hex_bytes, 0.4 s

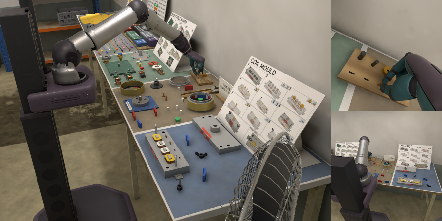R 147 667 1724, 0 100 0, 100 0 7, 0, tips 15 41 124, 16 54 126, 7 44 65, -10 42 59, -21 40 53. Base. Camera 706, -2 46 89, 100 4 0

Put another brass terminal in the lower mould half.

7DE7F26D5800800800FFF800800800800800800800800800800800800800800800800800800
